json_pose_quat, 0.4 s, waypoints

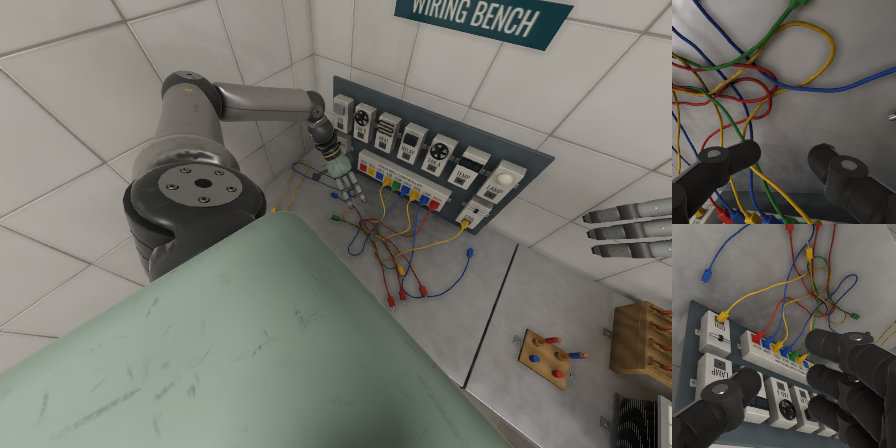R 504 -73 1298, 5 44 -90, -87 46 18, 27, tips 0 -23 145, 23 21 146, 0 21 146, -23 21 146. L 483 425 960, 15 -52 -84, 47 79 -40, 28, tips 0 24 145, 23 -101 131, 0 -22 147, -23 -100 132. Base. Camera 100 55 1571, 35 42 -84, 77 -64 0
{"right": {"position": [0.504, -0.073, 1.298], "rotation": [0.135, -0.484, 0.844, 0.185], "gripper": 0.027, "thumb": [0.000, -0.023, 0.145], "index": [0.023, 0.021, 0.146], "middle": [0.000, 0.021, 0.146], "ring": [-0.023, 0.021, 0.146]}, "left": {"position": [0.483, 0.425, 0.960], "rotation": [0.134, 0.214, 0.936, -0.245], "gripper": 0.028, "thumb": [0.000, 0.024, 0.145], "index": [0.023, -0.101, 0.131], "middle": [0.000, -0.022, 0.147], "ring": [-0.023, -0.100, 0.132]}, "base": [0.000, 0.000, 0.000]}

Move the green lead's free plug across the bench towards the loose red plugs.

{"right": {"position": [0.503, -0.072, 1.298], "thumb": [0.000, -0.023, 0.144], "index": [0.023, 0.022, 0.146], "middle": [0.000, 0.022, 0.146], "ring": [-0.023, 0.022, 0.146]}, "left": {"position": [0.430, 0.435, 0.929], "rotation": [0.090, 0.439, 0.886, -0.119], "gripper": 0.027, "index": [0.023, -0.104, 0.128], "ring": [-0.023, -0.103, 0.130]}}
